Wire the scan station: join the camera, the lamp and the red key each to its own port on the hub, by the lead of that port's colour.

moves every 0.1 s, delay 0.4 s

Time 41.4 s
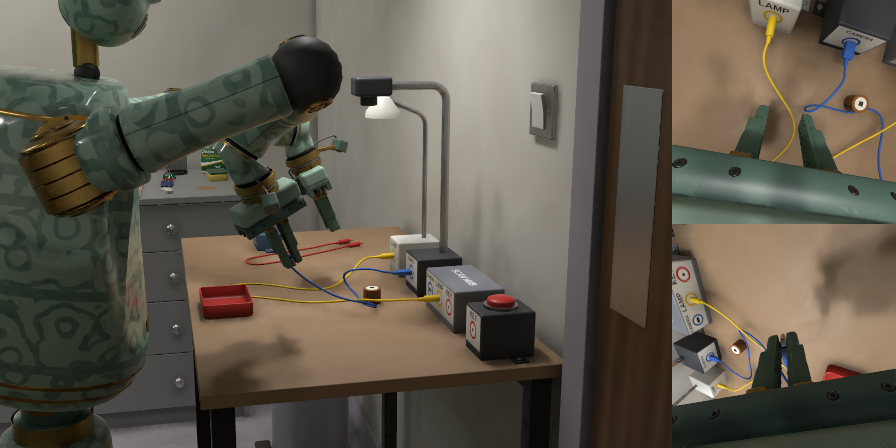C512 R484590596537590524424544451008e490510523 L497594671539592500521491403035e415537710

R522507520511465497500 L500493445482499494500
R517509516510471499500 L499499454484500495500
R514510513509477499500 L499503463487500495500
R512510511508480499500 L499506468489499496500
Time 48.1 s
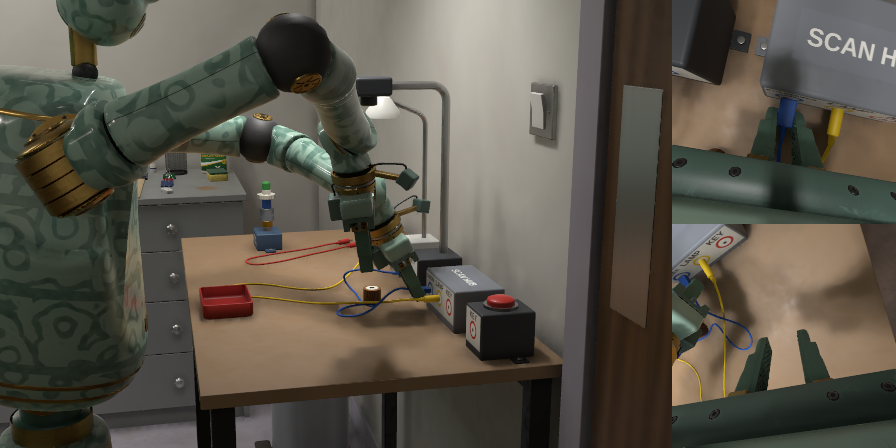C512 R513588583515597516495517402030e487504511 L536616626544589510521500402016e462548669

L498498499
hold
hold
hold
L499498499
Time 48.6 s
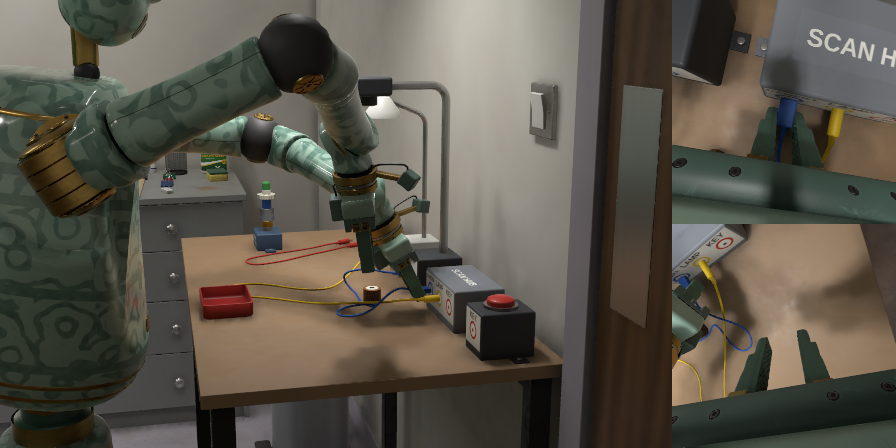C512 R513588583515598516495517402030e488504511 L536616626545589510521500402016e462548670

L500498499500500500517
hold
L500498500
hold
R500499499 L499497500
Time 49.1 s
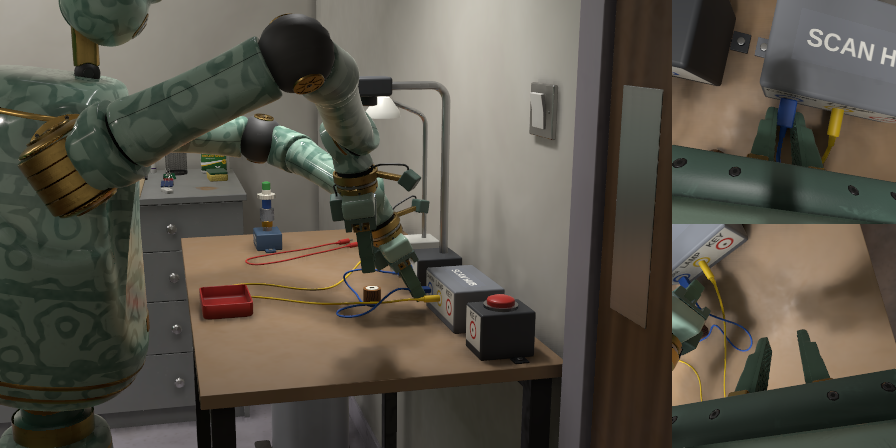C512 R513588583515598516495517402030e488504511 L536616626545589510521500402016e462548670

R502495493 L494486499e499488505
R506489485 L487475500
R510482475 L478470511500498500500
R514477469 L472471525500496501496
R514476467 L472481539500495501500
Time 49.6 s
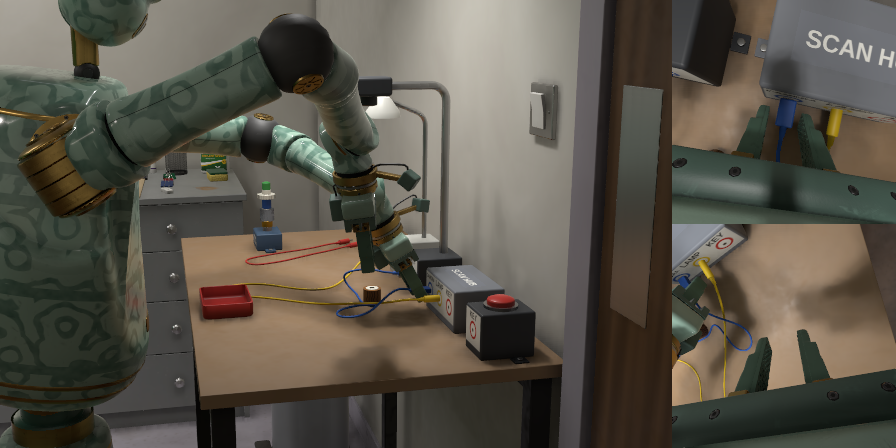C512 R513588583515598516495517402030e487504511 L536616626545589510521500402033e462548670

R514477469 L475491549500494501500
R511483476 L479498554500494501500
R507489484 L482500555500494501500
R503494493 L485502555499494501500
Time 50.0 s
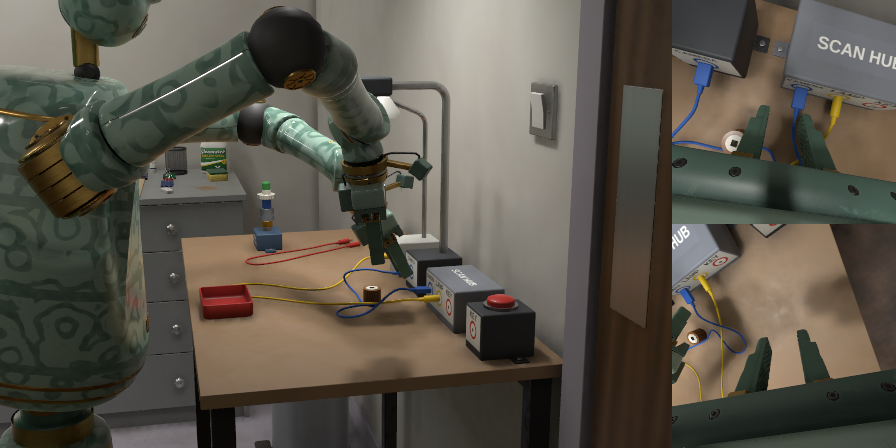C512 R518581573515597517495518402030e485501502 L528604631545588511523500403033e458539679

L487503556499493501500e470499523
L487503556500493501500
L487502555500494501500
L488501554500494501500
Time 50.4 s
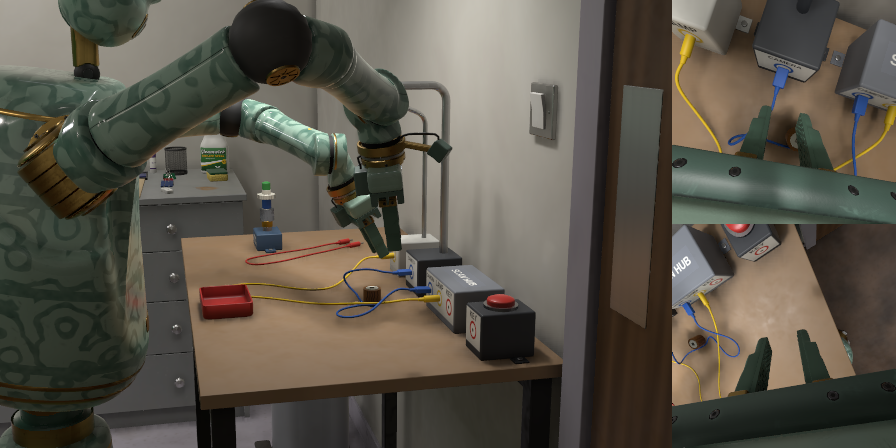C512 R522574563515597517495518402030e481500493 L519602653544589515531500405029e444538694

L488502554500494501500
L488503555500494501500
L488503554500494500500
L488502554500493500500
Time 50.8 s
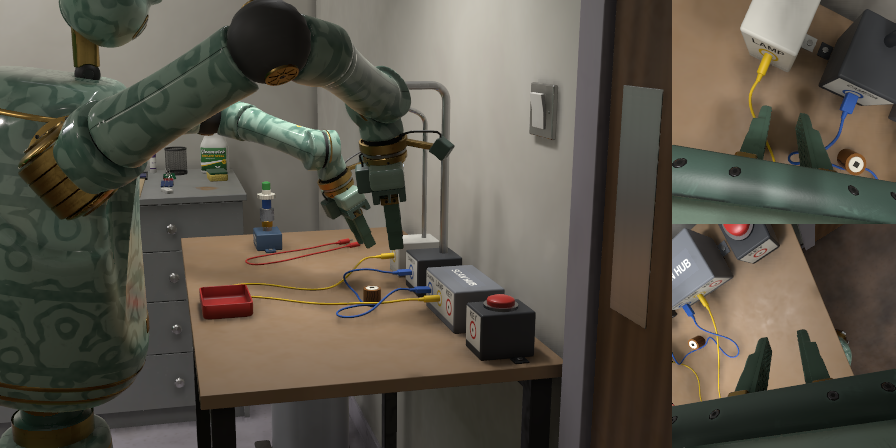C512 R523573562515598517495517402030e481500492 L513603680541589518541500409029e427539705

L489502554500493500500e485499505
L491503554500494501500e490499503
L494504555499494501500e497501501
L500507554499494500500
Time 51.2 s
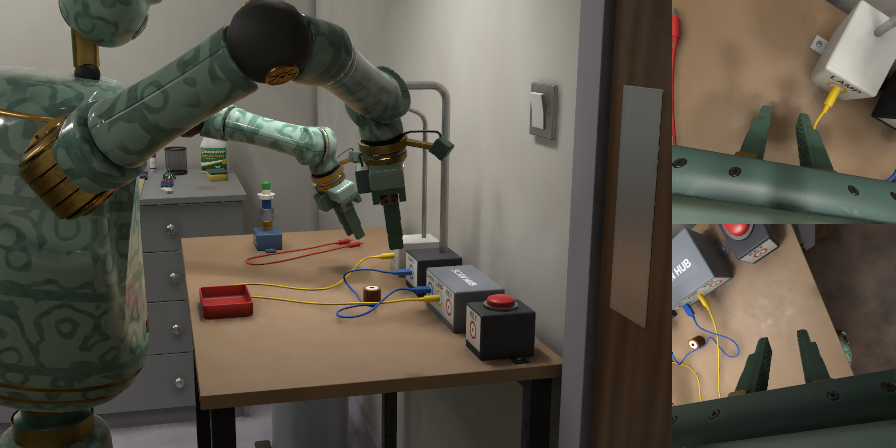C512 R523573562515598517495517402030e481500492 L509604701538590521548500412029e419540708

L504508552500494500500
L506508541501495500500
L506505529501496500500
L503502515
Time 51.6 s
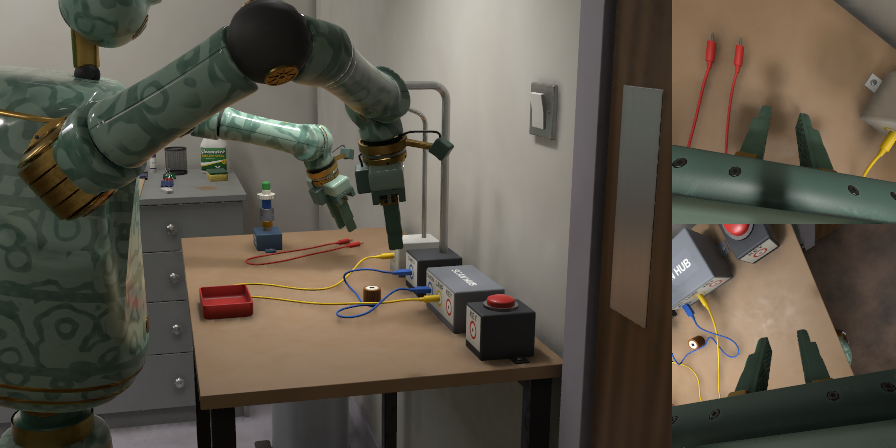C512 R523573562515598517495517402030e481500492 L505606725535591524556500417029e415540710

R499499499
hold
hold
hold
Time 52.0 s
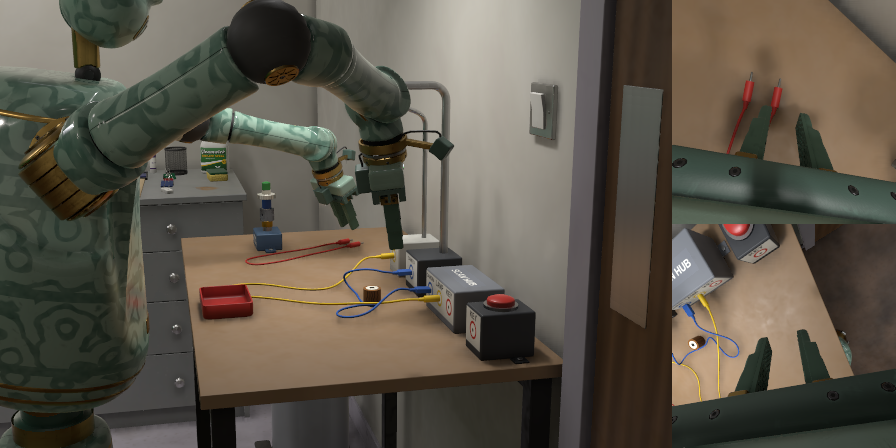C512 R523573562515598517495517402030e481500492 L507610743533591526562500422029e422543707

hold
L500500500
L501500500
hold
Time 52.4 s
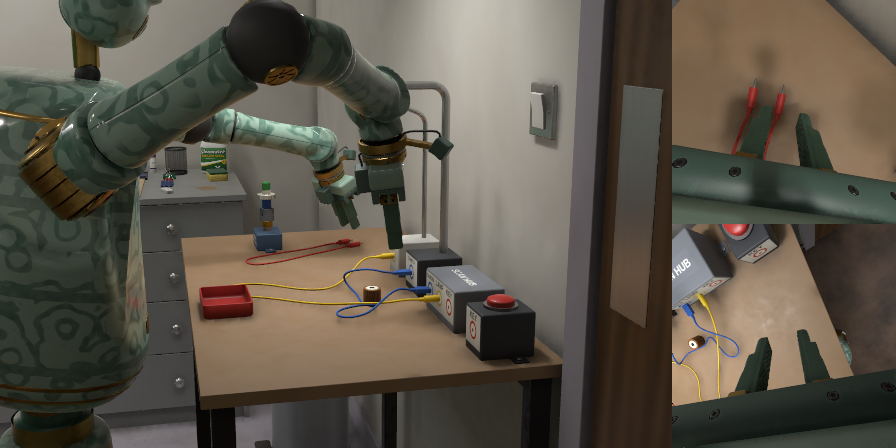C512 R523573562515598517495517402030e481500492 L507610745533591527563500422029e422543707

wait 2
L502508504
L505516508
L505519508
L502519504500500499500
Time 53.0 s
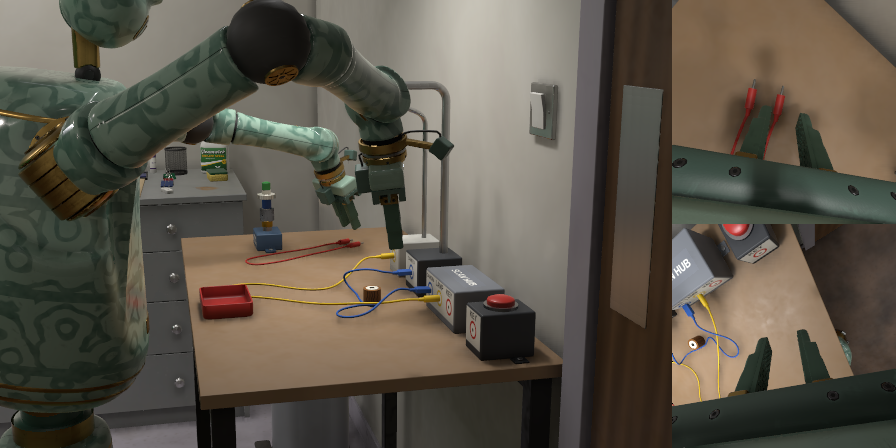C512 R523573562515598517495517402030e481500492 L507610745533591527563500422029e423543707

L500518501
L500515500
L500508500
hold
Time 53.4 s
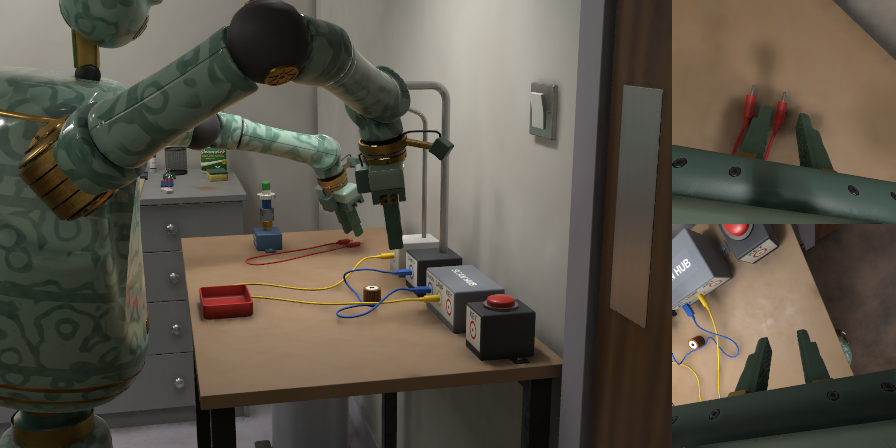C512 R523573562515598516495517402030e481500492 L509616747532591527563500422029e427547705

hold
L500499500500500500471
L500499500
hold
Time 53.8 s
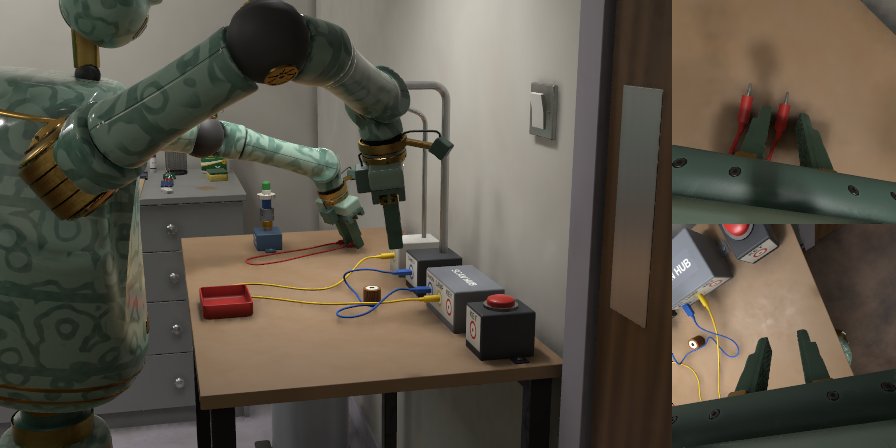C512 R523573562515598517495517402030e481500492 L509623747533591527563500422029e429550703

hold
hold
hold
L499485500
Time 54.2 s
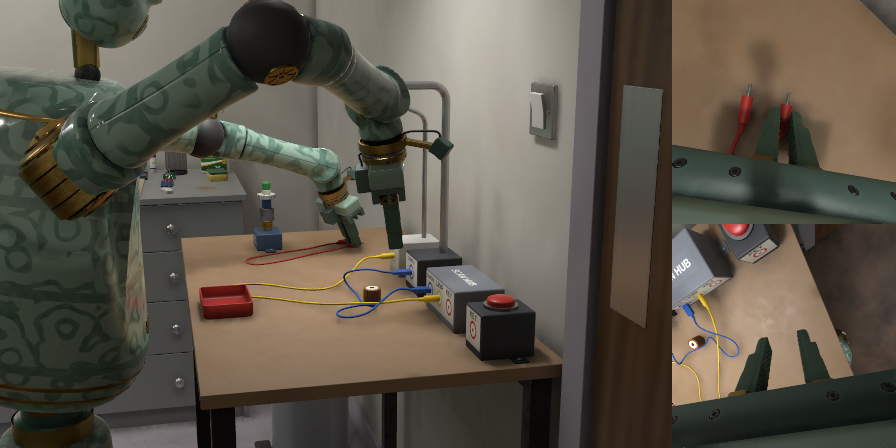C512 R523573562515598517495517402030e481500492 L509622747533591526563500422011e429550703

L498469498500501500500
L495459487e483476510
L492457475500502500500
L488462464500502501500
L486470456499502501500
L488478450499502501500
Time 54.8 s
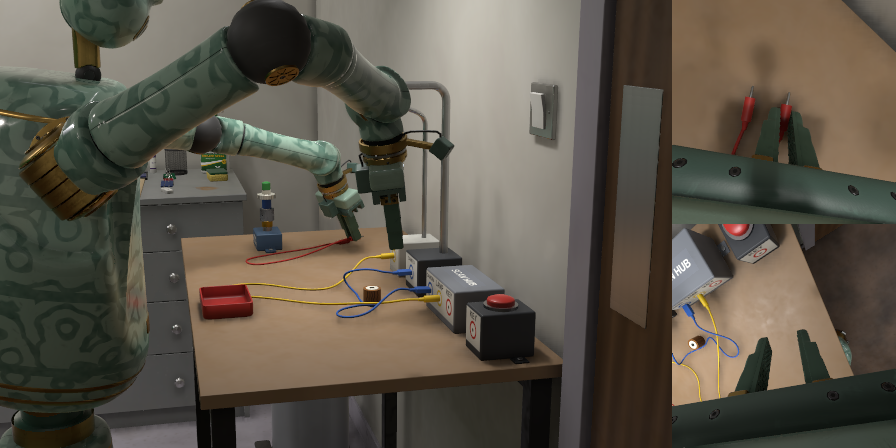C512 R523573562515598517495517402030e481499492 L509614747534590526562500422011e424544706

L490484446500503500500
L492490443500503500500
L493495443499502501500
L495498442499502501500
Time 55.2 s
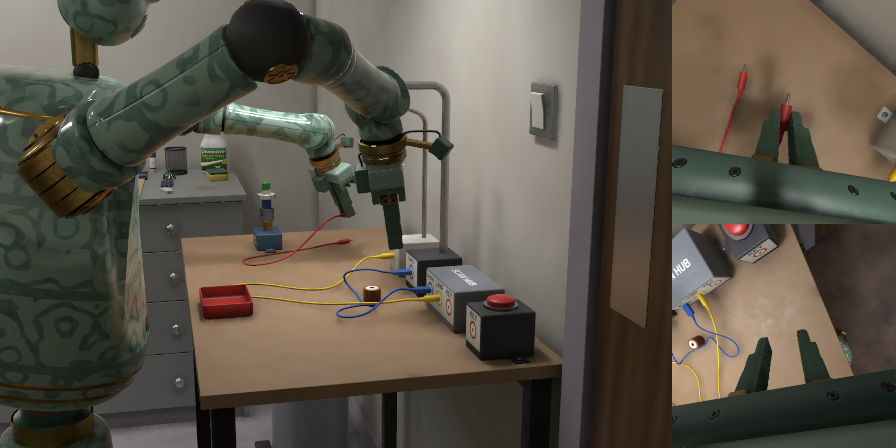C512 R522573562515598517495517402030e481499492 L505600733534590526560500420011e415538709

L496500442500503501500e512495497
L496500442500503500500e517494495
L496500442e521495493
L495500442499502500500e524495491
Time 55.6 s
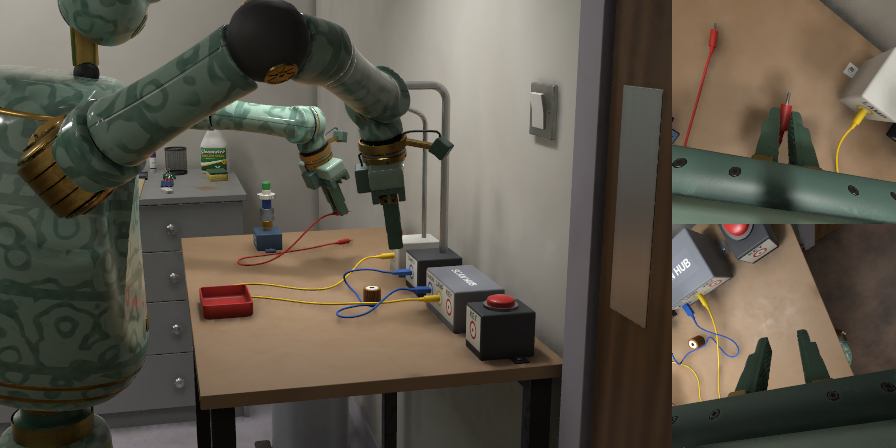C512 R522573562515598516495517402030e481499492 L501595710535590525557500418011e412537710

L495501443500503501500e529495488
L496500442500503501500e533495485
L496500443500503500500e534493482
L496499443500503500500e535491479
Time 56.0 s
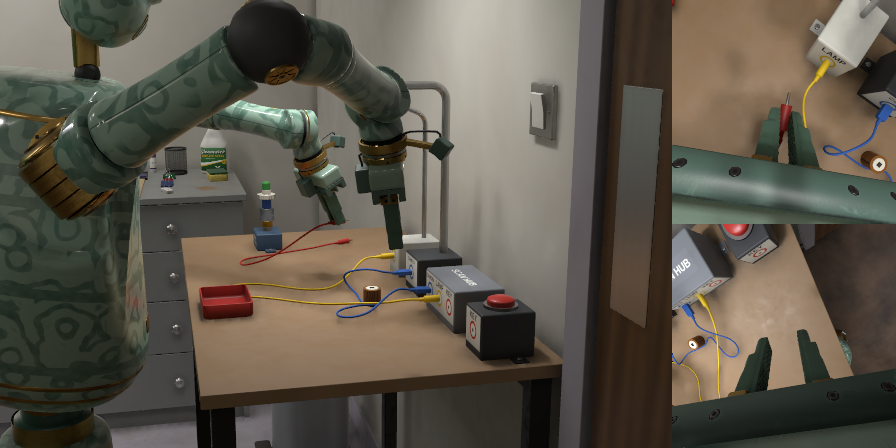C512 R523573562515598516495517402030e481499492 L500595685536590524555500416011e418535708

L495499443500503500500e537491474
L496500443
L497500443500502500500
L499500443500503500500
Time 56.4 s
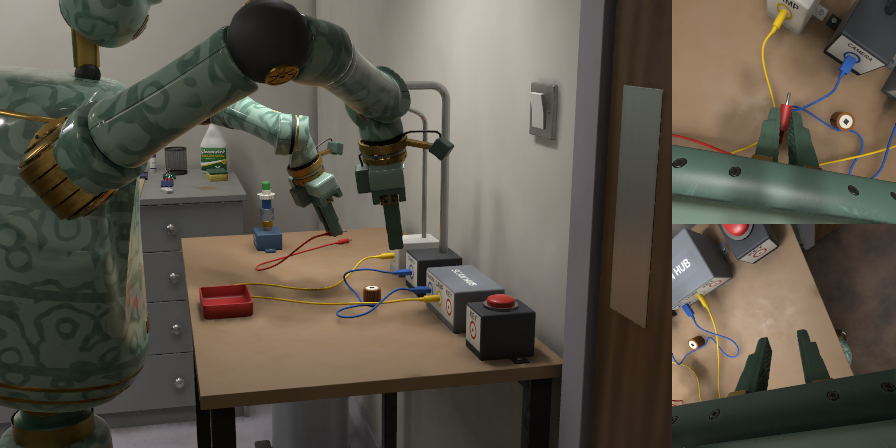C512 R523573562515598516495517402030e481499492 L498595657537590522551500414011e436531700

L500500443499503500500
L503500444499502499500
L505500446500502499500
L505500456500502500500
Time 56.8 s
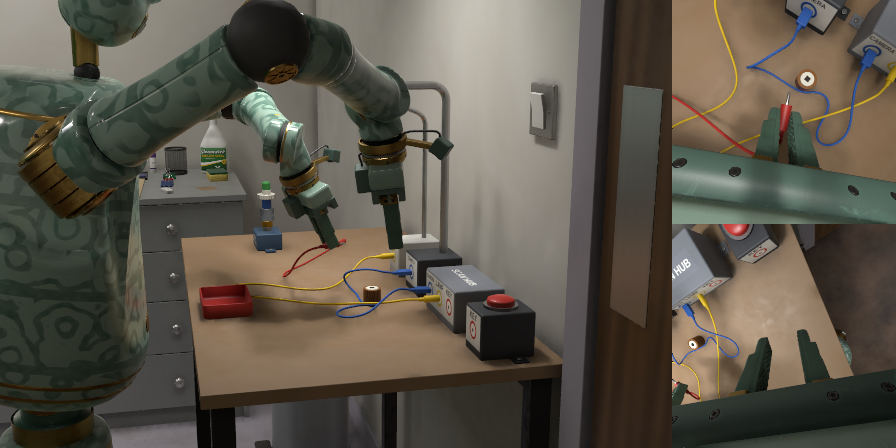C512 R523573562515598516495517402030e481499492 L496595632537590521548501412011e453527684

L504500469499502500500
L502500484
hold
hold
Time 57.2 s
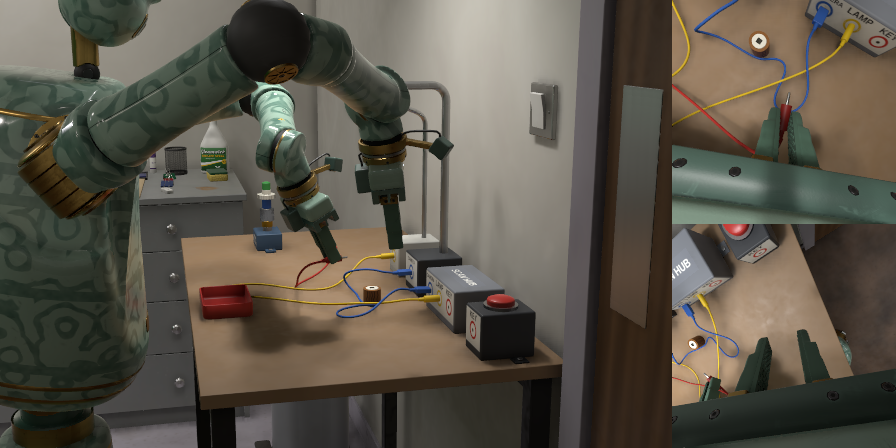C512 R523573562515598516495517402030e481499492 L497595611538590520546501411011e463525668

hold
hold
hold
hold
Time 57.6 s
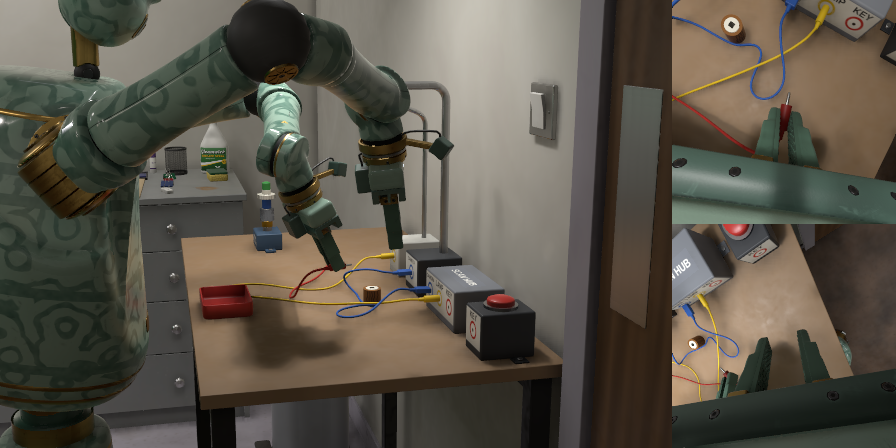C512 R523573562515598516495517402030e481499492 L499595603538591519544500410011e466525661

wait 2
B500500495
B500500481
B500500463
B500500449
B500500442
B500500443
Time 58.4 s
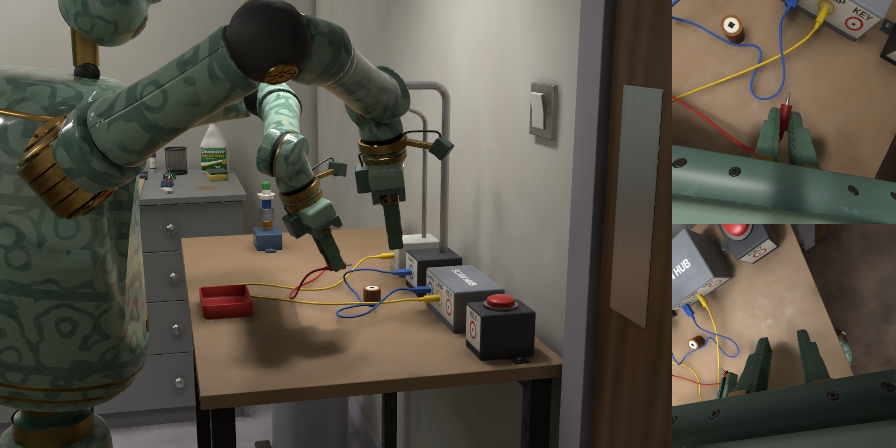C512 R522573561515598516495517402030e481499492 L499595602538591518544500410011e466525661

B500500452
B500500468
B500500486
hold
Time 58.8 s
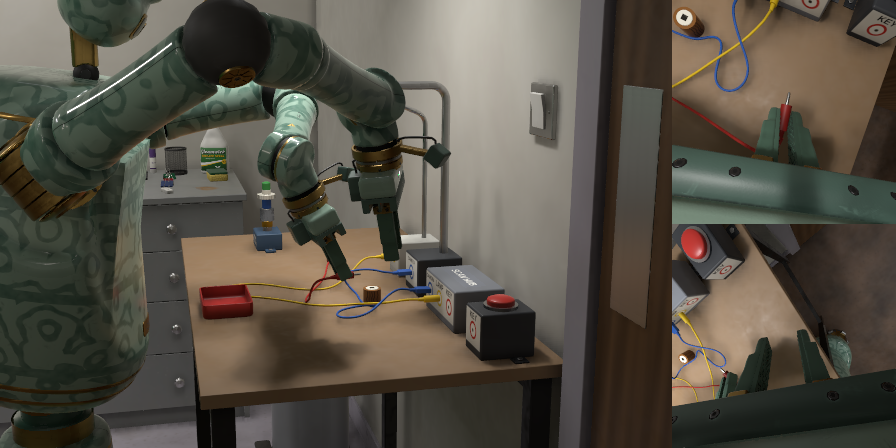C512 R520573542517598514481517403030e469499479 L502595586540591513531500405011e478525648

hold
hold
hold
L512503498
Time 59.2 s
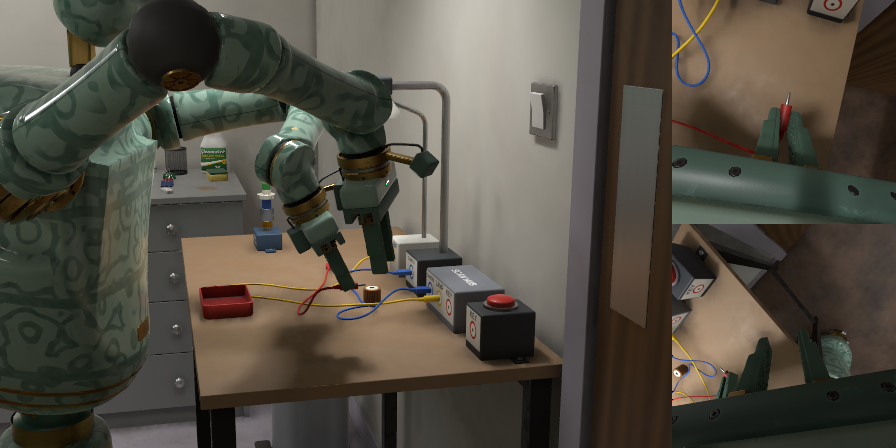C512 R516573529518597513471518406030e459499471 L503595574541591509521500402011e485525639

L526508496
L539512494
L547514492500501499500
L549515492500501498500
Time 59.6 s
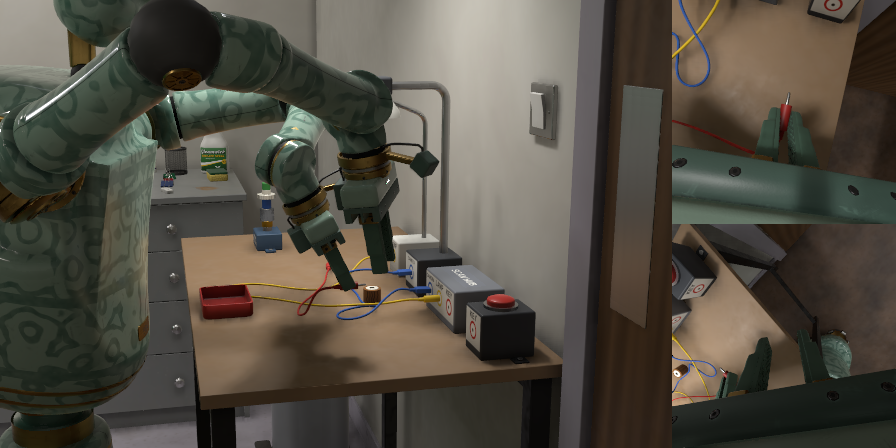C512 R516573529518598513471517406030e459499471 L503596574541591509521500402011e485526639

L548515493
L543516495
L537516497
L529516501
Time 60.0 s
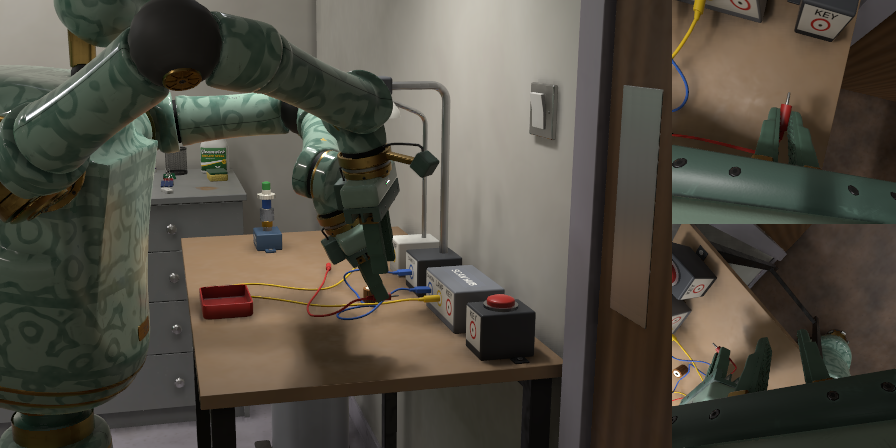C512 R516573529518598512471517406030e459499471 L521601572541591509521501402011e486535635

L522516502
L512510502
hold
hold
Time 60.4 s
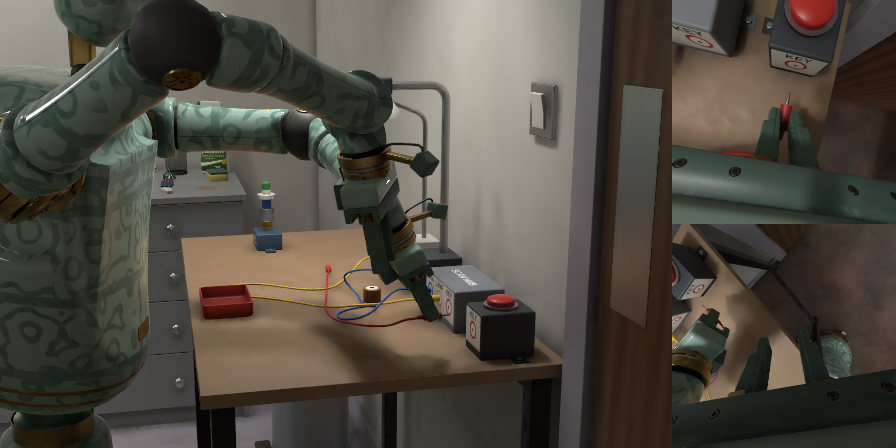C512 R516573529518598512471517406030e459499472 L537608570542590510521501402011e486542629

hold
hold
hold
L499499499
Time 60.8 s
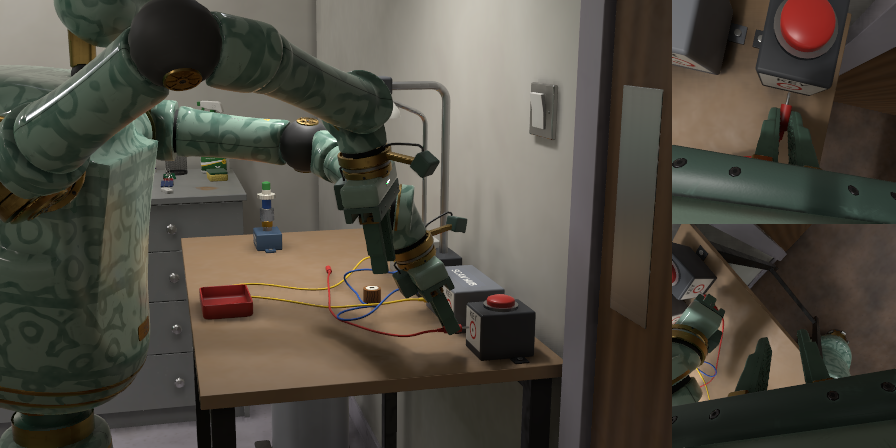C512 R516573529518598512471517406030e459499472 L543613571543590509521500402011e486546627

hold
L499499499
hold
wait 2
L502502502
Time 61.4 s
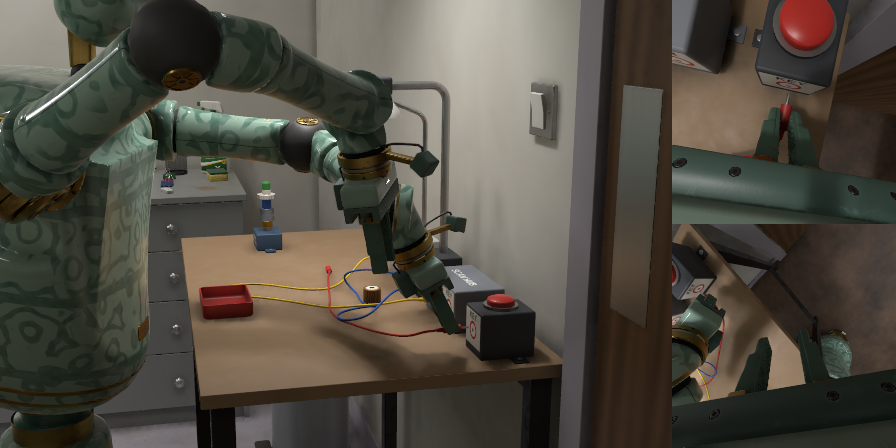C512 R516573529518598513471517406030e459499471 L543613571543590509521500402011e486546627

L505505503
L508504503
L510500503
L510499502
L511499502500501499500
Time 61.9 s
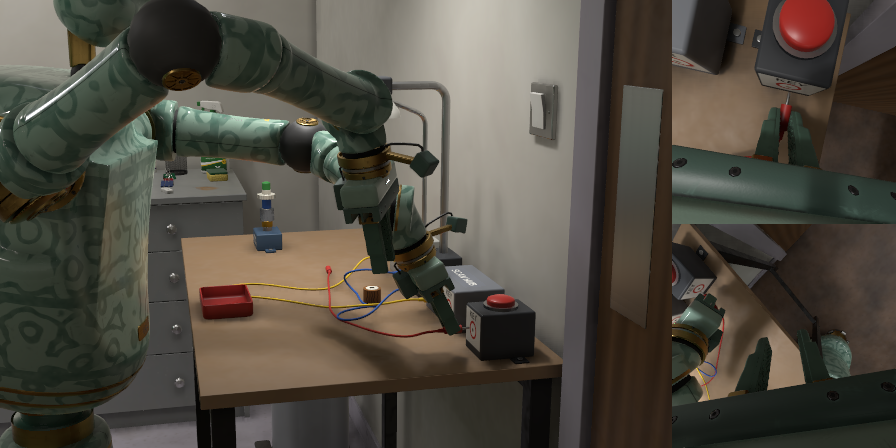C512 R516573529518598513471517406030e459499471 L544613571543590509521500402011e486546627

L512499502
L514499503
L511499502500500498500
hold
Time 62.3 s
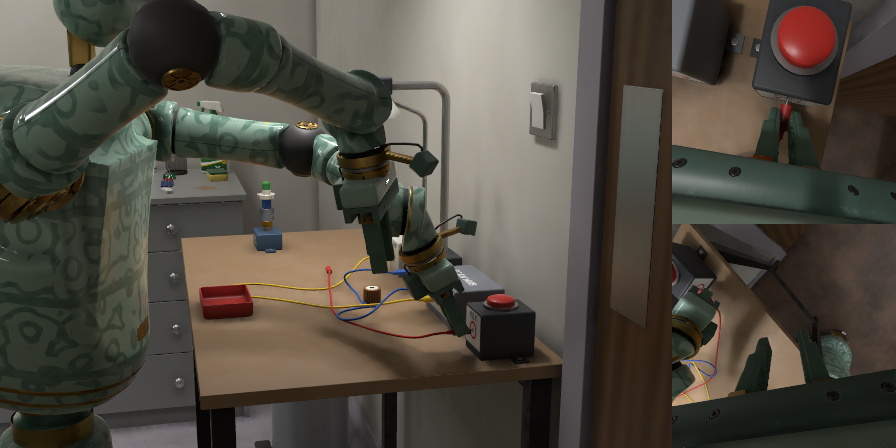C512 R516573529518598512471517406030e459499472 L547614572542591509520500402011e486548625

L511499502
hold
hold
L508499502
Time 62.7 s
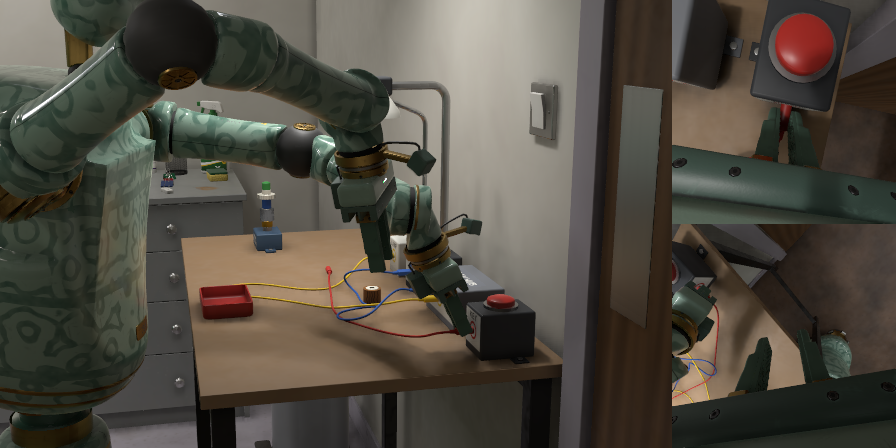C512 R516573529518597512472517406030e459499472 L548614572540591509520501402011e485548624

L505499501
L501499500
L499499499
L498499499
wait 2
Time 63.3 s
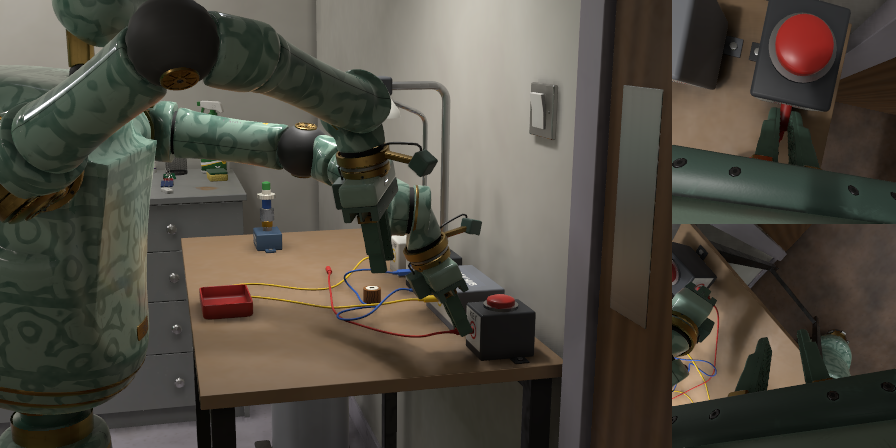C512 R516573529518598513471517406030e459499471 L548614572541591509520500402011e486548625

L499499499
L500499499500500500518
hold
L500499500
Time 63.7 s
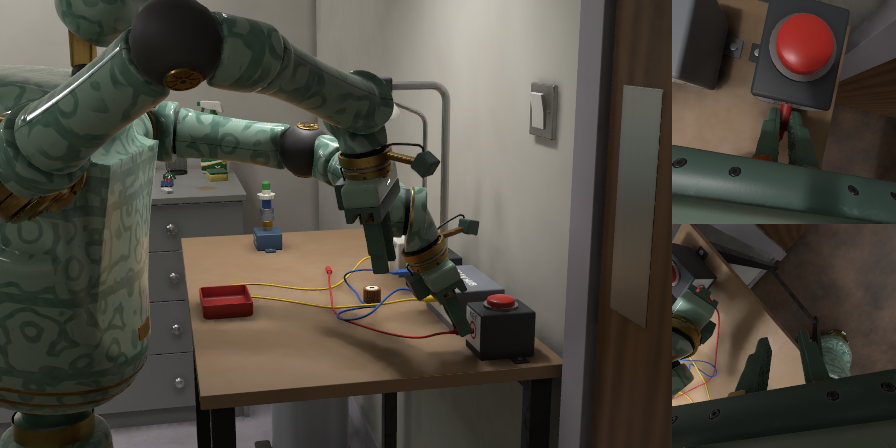C512 R516573529518598513471517406030e459499471 L548614572543590509520500402011e486548626

hold
L499497501
L494487499
L488477501500499500500
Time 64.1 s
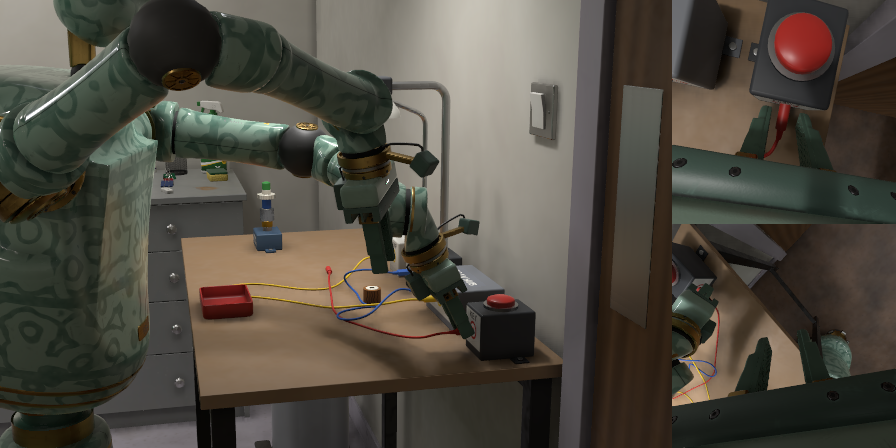C512 R516573529518598513471517406030e459499471 L548614572543590509520500402029e486548625

L481473514500494501500
L476476529499489501500e501476532
L476484542499485502500
L477493549499483503500
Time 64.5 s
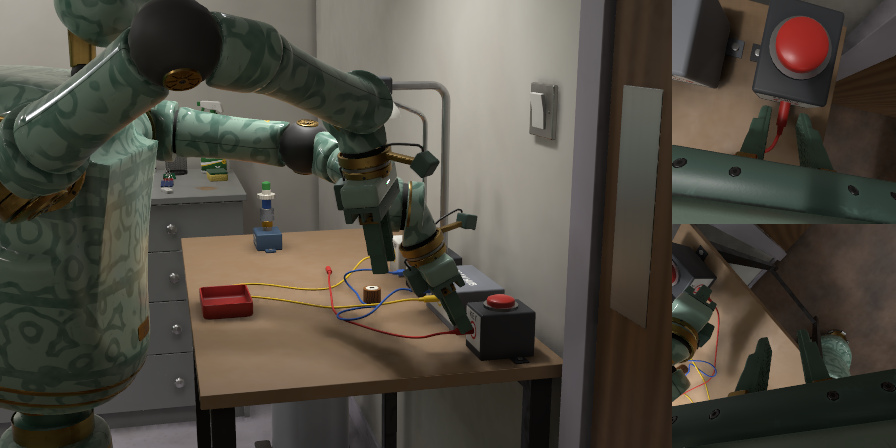C512 R516573529518598513471517406030e459499471 L547610572543590509520500402029e486547626

L478498551499482503500
L478499551499481503500
L478499552499481503500
L478499552499482503500
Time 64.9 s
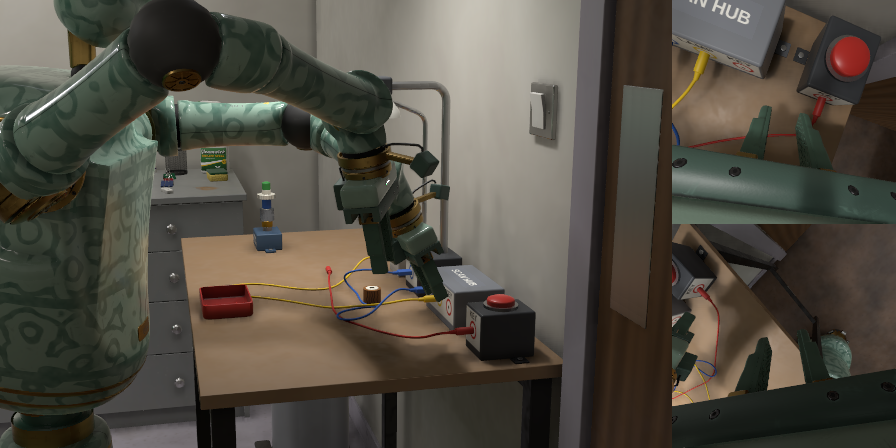C512 R516573529518598513471517406030e459500471 L538602585539591515537499407029e486538639

L479499552499482503500
L479499551499481502500
L478499552498481502500
L478500552498481502500
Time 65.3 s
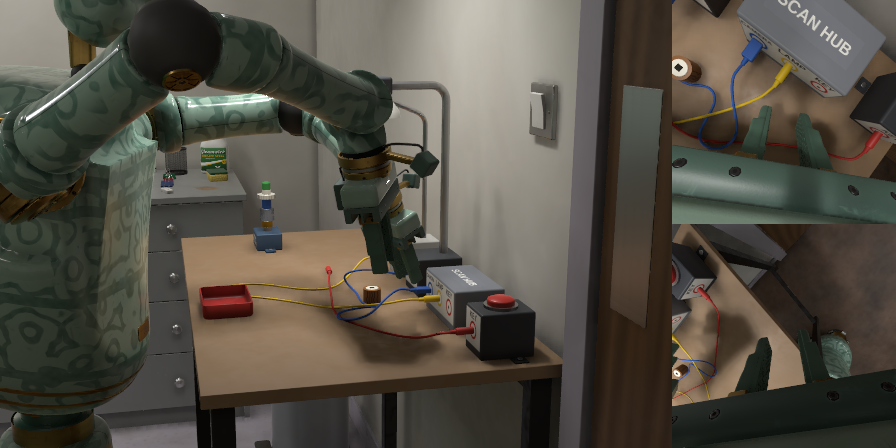C512 R516573529518598513471518406030e459500471 L528601607531592522560499420029e482533656

L478500551498481502500
L478501551498482502500
L478503551498482502500
L478505551498481502500
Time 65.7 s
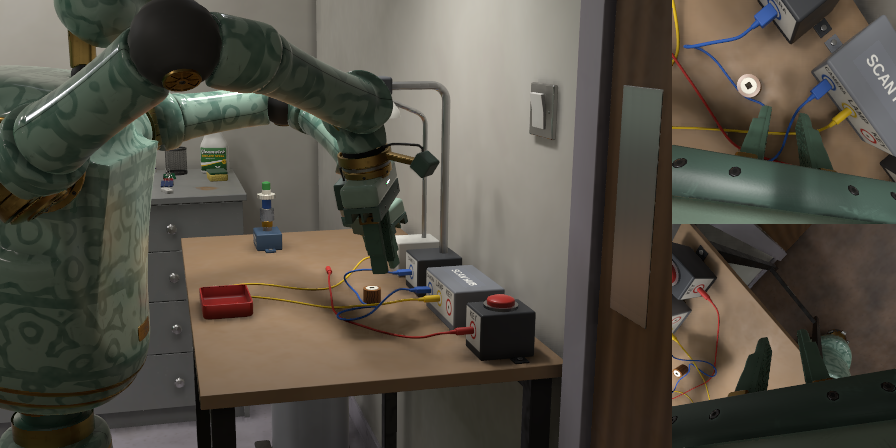C512 R516573529518598513471518406030e459500471 L520601629522594527579499438029e474530672

L479508550498481501500
L479510549498482501500
L479511548498483501500
L479512548498483501500
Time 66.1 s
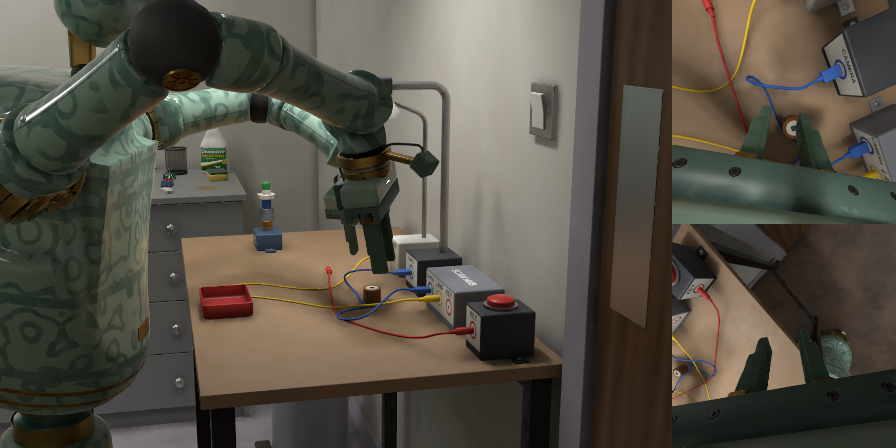C512 R516573529518598513471517406030e459500471 L511602650513595528593499462029e461530688

L480512547498482500500
L482511544498483500500
L486509534498488500500
L490506524499492500500
